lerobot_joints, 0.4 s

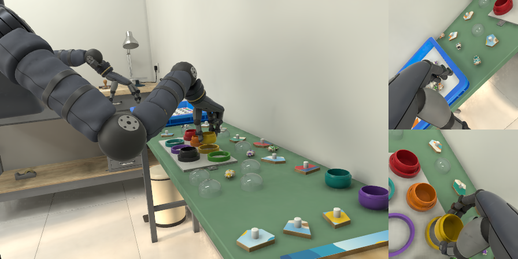R joints 35 38 -34 106 41 -75 18, 567 -198 59, 0 0 -100, 94 34 0, 47, tips 15 15 125, 24 76 126, 7 77 125, -10 42 56, -22 42 51. L joints 68 82 -74 122 73 -52 19, 470 310 135, 0 0 -100, -91 42 0, 96, tips 15 12 123, 21 -106 124, 4 -106 125, -13 -107 122, -28 -104 102. Torso joints 666. Base. Camera 63 -1027 301, 47 85 -22, 86 -50 -8
{"right_j1.pos": 34.7, "right_j2.pos": 38.3, "right_j3.pos": -34.0, "right_j4.pos": 105.5, "right_j5.pos": 40.5, "right_j6.pos": -75.5, "right_j7.pos": 18.4, "right_grip.pos": 49, "right_thumb_x.pos": 15.2, "right_thumb_y.pos": 14.7, "right_thumb_z.pos": 124.6, "right_index_x.pos": 23.7, "right_index_y.pos": 76.0, "right_index_z.pos": 125.6, "right_middle_x.pos": 6.5, "right_middle_y.pos": 77.0, "right_middle_z.pos": 125.1, "right_ring_x.pos": -10.0, "right_ring_y.pos": 42.1, "right_ring_z.pos": 56.2, "right_little_x.pos": -21.8, "right_little_y.pos": 41.6, "right_little_z.pos": 51.4, "left_j1.pos": 68.2, "left_j2.pos": 82.3, "left_j3.pos": -73.7, "left_j4.pos": 122.5, "left_j5.pos": 73.0, "left_j6.pos": -51.5, "left_j7.pos": 19.3, "left_grip.pos": 100, "left_thumb_x.pos": 15.1, "left_thumb_y.pos": 12.0, "left_thumb_z.pos": 123.1, "left_index_x.pos": 21.1, "left_index_y.pos": -105.7, "left_index_z.pos": 124.2, "left_middle_x.pos": 4.0, "left_middle_y.pos": -106.2, "left_middle_z.pos": 125.3, "left_ring_x.pos": -12.5, "left_ring_y.pos": -106.9, "left_ring_z.pos": 121.6, "left_little_x.pos": -28.1, "left_little_y.pos": -104.4, "left_little_z.pos": 102.2, "t1.pos": 665.6, "forward.pos": 0.0, "left.pos": 0.0, "turn_left.pos": 0.0}

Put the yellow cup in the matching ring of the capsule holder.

{"right_j1.pos": 32.5, "right_j2.pos": 38.1, "right_j3.pos": -34.5, "right_j4.pos": 104.0, "right_j5.pos": 39.2, "right_j6.pos": -72.4, "right_j7.pos": 17.7, "right_grip.pos": 34, "right_thumb_x.pos": 16.2, "right_thumb_y.pos": 30.1, "right_thumb_z.pos": 122.5, "right_index_x.pos": 22.9, "right_index_y.pos": 67.8, "right_index_z.pos": 124.6, "right_middle_x.pos": 6.4, "right_middle_y.pos": 68.7, "right_middle_z.pos": 123.3, "right_ring_x.pos": -10.5, "right_ring_y.pos": 41.6, "right_ring_z.pos": 56.7, "right_little_x.pos": -21.3, "right_little_y.pos": 41.2, "right_little_z.pos": 51.7, "left_j1.pos": 68.2, "left_j2.pos": 82.4, "left_j3.pos": -73.8, "left_j4.pos": 122.5, "left_j5.pos": 73.0, "left_j6.pos": -51.5, "left_j7.pos": 19.2, "left_grip.pos": 100, "left_thumb_x.pos": 15.1, "left_thumb_y.pos": 12.0, "left_thumb_z.pos": 123.1, "left_index_x.pos": 21.1, "left_index_y.pos": -105.7, "left_index_z.pos": 124.2, "left_middle_x.pos": 4.0, "left_middle_y.pos": -106.2, "left_middle_z.pos": 125.3, "left_ring_x.pos": -12.5, "left_ring_y.pos": -106.9, "left_ring_z.pos": 121.6, "left_little_x.pos": -28.1, "left_little_y.pos": -104.4, "left_little_z.pos": 102.2, "t1.pos": 665.6, "forward.pos": 0.0, "left.pos": 0.0, "turn_left.pos": 0.0}
